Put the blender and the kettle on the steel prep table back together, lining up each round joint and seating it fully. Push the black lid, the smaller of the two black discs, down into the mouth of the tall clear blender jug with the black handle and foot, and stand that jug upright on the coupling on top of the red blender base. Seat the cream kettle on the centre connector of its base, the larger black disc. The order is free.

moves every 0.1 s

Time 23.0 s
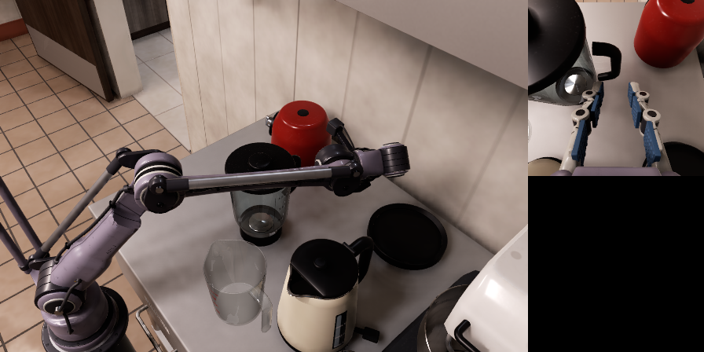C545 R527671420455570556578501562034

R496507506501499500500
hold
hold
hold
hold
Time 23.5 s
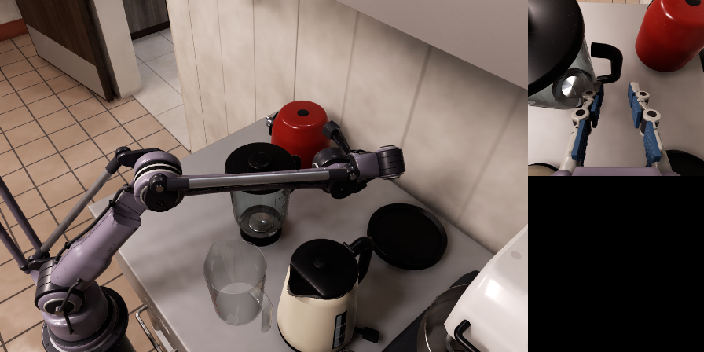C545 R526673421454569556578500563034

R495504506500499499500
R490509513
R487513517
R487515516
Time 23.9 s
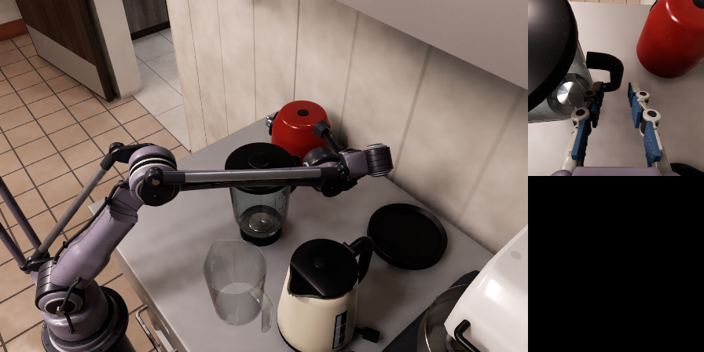C545 R523676426455569556577499564034

R489514514
R491510511
R494507507
R497504504
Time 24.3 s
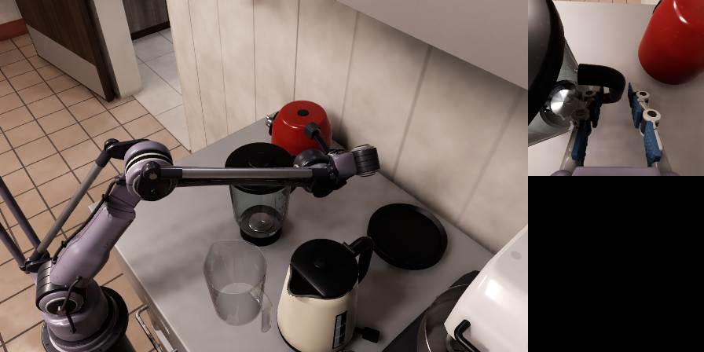C545 R519682431455569556577499564034

R499502502
hold
R500501500500500500466
hold
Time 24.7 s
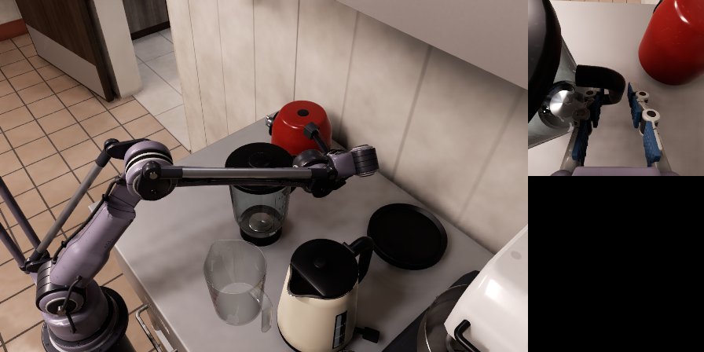C545 R518682431455569556577499564026

hold
hold
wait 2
R500495500
R500489500
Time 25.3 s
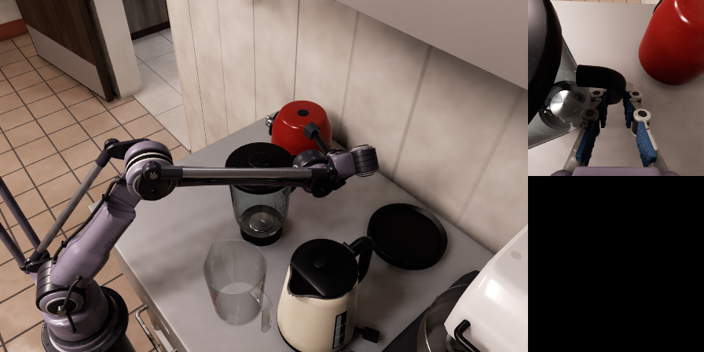C545 R518682431455570556577499564017

R500483500
R500478499499500502500
R499478499
R499482499
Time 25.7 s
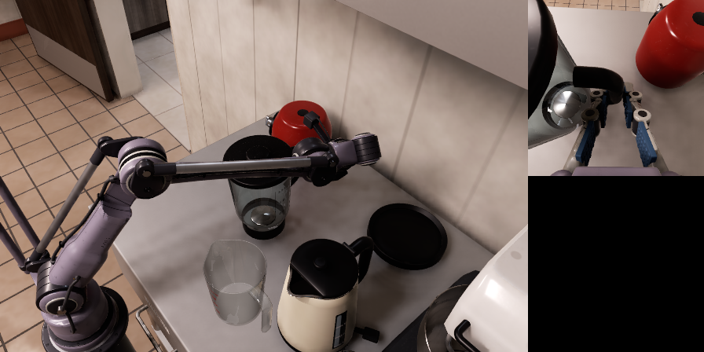C545 R518674431455570556577498564017

R500490500
hold
hold
R500498499498500503500
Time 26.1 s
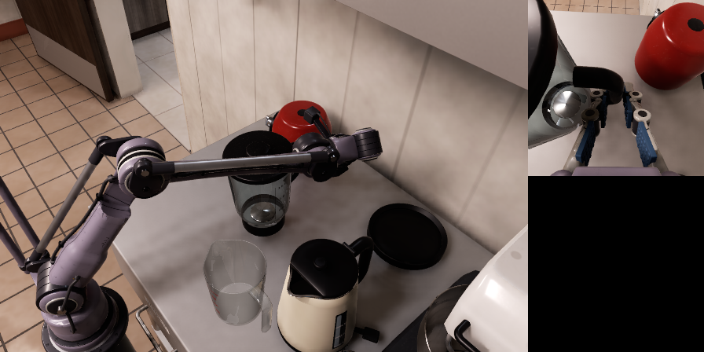C545 R518672431455570556577498564017

hold
R500497500498500503500
R502490504498501503500
R506481507498503503500
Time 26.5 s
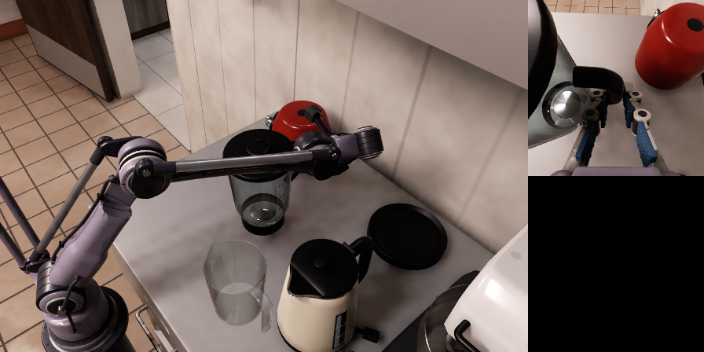C545 R519671432455570556577499563017

R511473509498509503500
R515468509498514504500
R517466508498517504500
R518468508499517504500
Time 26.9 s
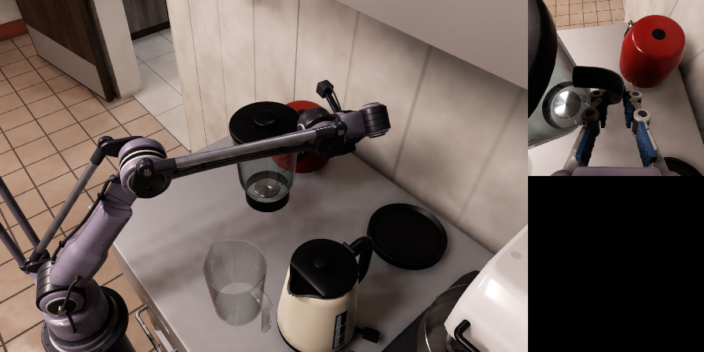C545 R525658436464570562588503548017

R517470509499517504500
R516471509499517504500
R515473510499517504500
R515475511499517504500
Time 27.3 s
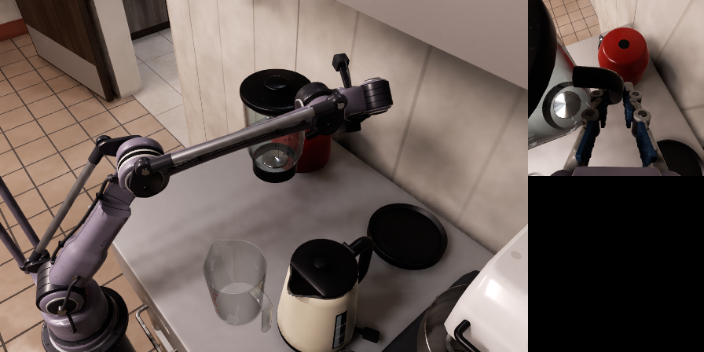C545 R532646440480570568597505523017

R514477513500517503500
R513479514500517502500
R512483516500517502500
R512487517501517503500
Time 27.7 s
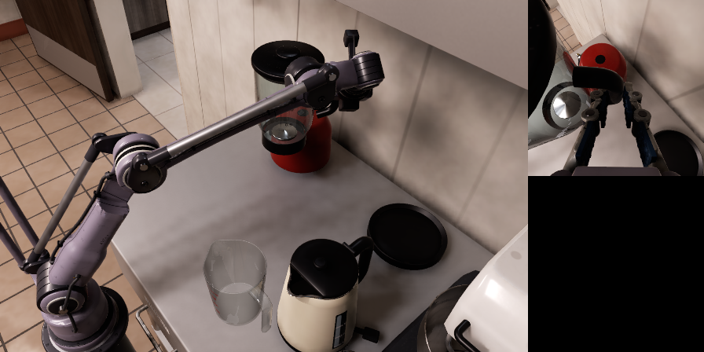C545 R539638447498571571600505497017

R512491519501517503500
R510495520501517502500
R509498520501517502500
R509499520501516503500
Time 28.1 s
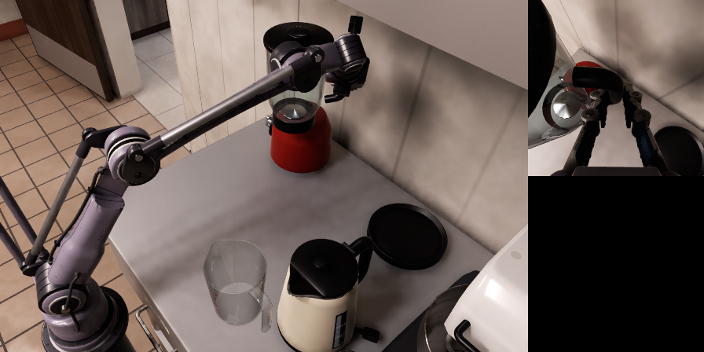C545 R543636454515571569597505475017

R508499521501515503500
R507499522501514502500
R506503520502509502500
R505506515502504502500
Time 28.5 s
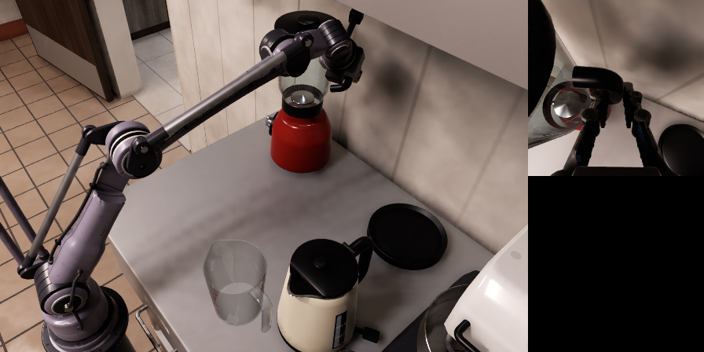C545 R547637465530571564588505453017

R503507508
R500507503
hold
R499500499
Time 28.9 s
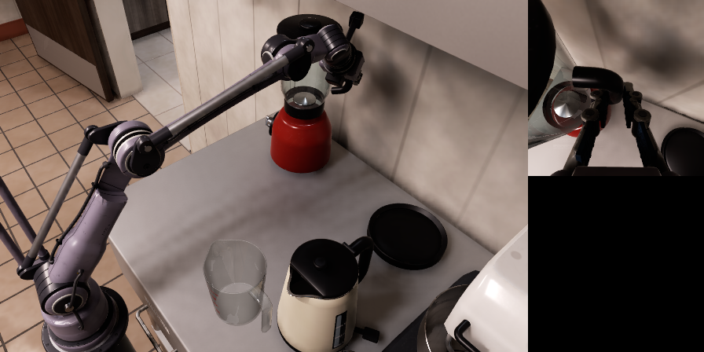C545 R548640467531571563588504452017

R500498499503501503500
R500498499
hold
R499499499502500502500
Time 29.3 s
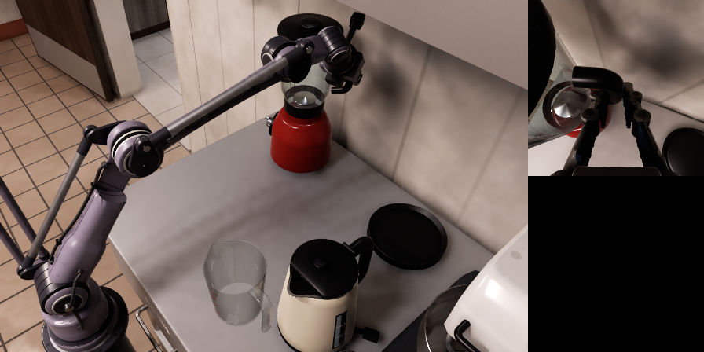C545 R548640467531570564587506452017

R499503500
R499506500502500501500
R499507500
R498506500
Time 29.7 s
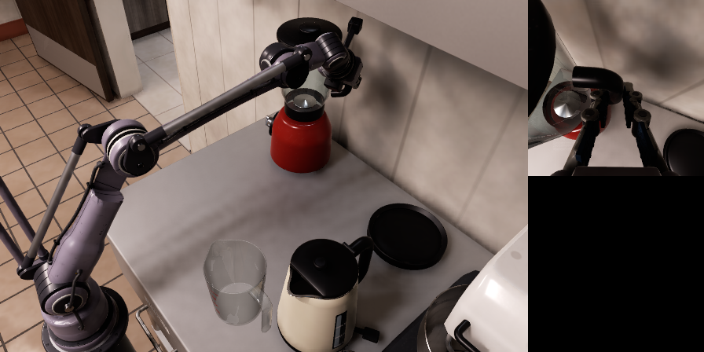C545 R548643467532569565587505452017

R499505500
R499503500
R499501500
hold
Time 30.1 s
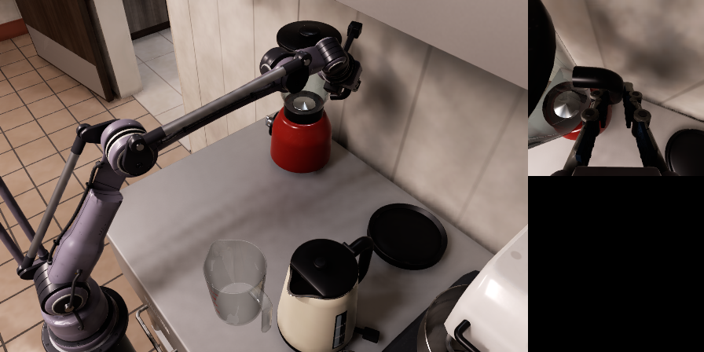C545 R548645467532569565587505451017

hold
R500498499501500502500
hold
R500498500
R499498500502500502500
R500500500501500500516
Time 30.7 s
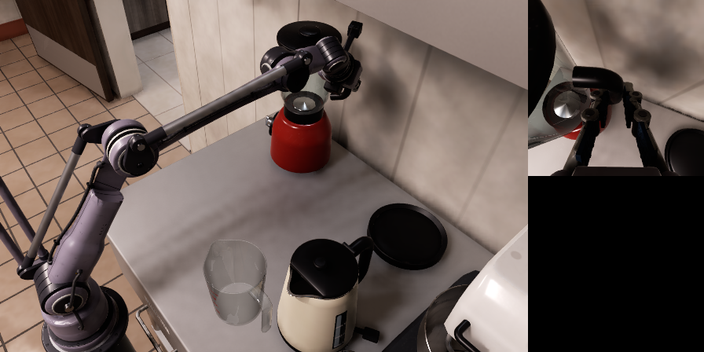C545 R548645467532570565587505452017

R500500500
hold
hold
hold
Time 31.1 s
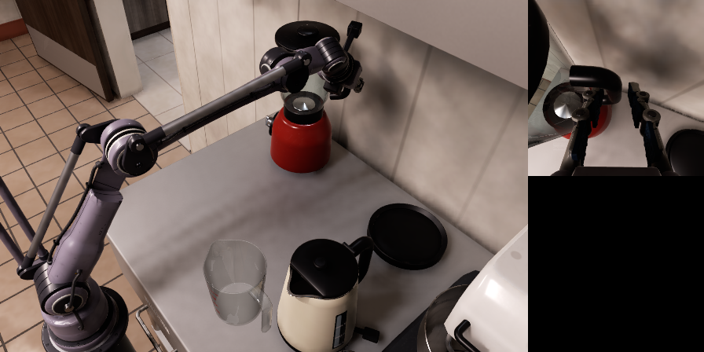C545 R548645467532569565587505452034

hold
R497496494500500499500
R493491487
R488484477499501501500
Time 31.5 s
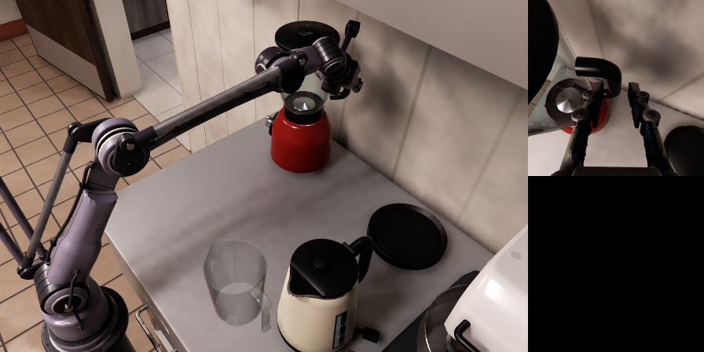C545 R546642463532569565587505451034

R486480468498503503503
R488490461497510509500
R491505458495518515506
R495515459494523517500
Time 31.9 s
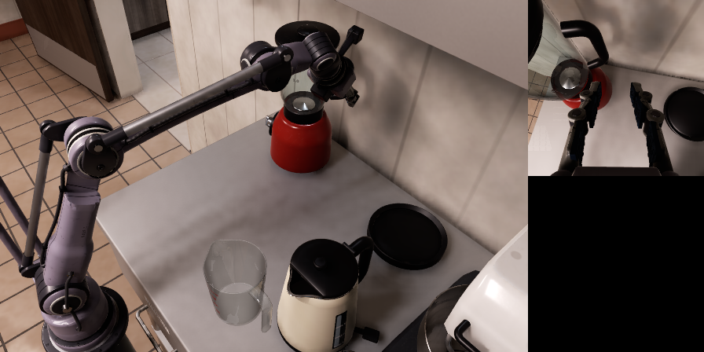C545 R541640446532578554575515435040

R498521461493525516500
R499524462493527515500
R499524462493528513503
R499523462493529512500
